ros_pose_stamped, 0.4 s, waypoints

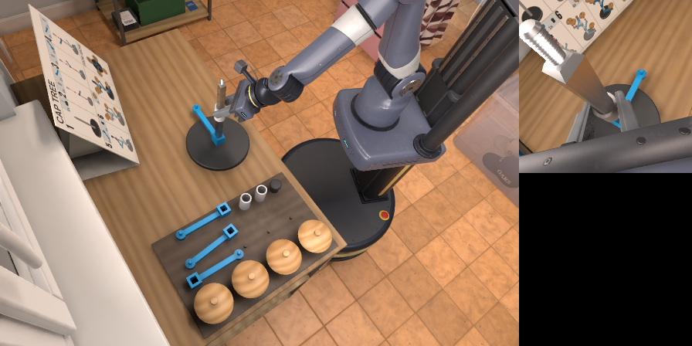R 569 0 175, 63 -30 -71, -43 -90 0, 29. Base. Camera 707 644 1005, -21 -45 -87, -97 20 13
pose: {position: {x: 0.5688, y: -0.0001, z: 0.1751}, orientation: {x: 0.903, y: -0.201, z: 0.370, w: 0.083}}
gripper: {position: 0.0292}
base: {forward: 0.0000, left: 0.0000, turn_left: 0.000}

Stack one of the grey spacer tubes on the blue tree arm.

pose: {position: {x: 0.5693, y: -0.0002, z: 0.1005}, orientation: {x: 0.903, y: -0.202, z: 0.370, w: 0.083}}
gripper: {position: 0.0187}
base: {forward: 0.0000, left: 0.0000, turn_left: -0.001}
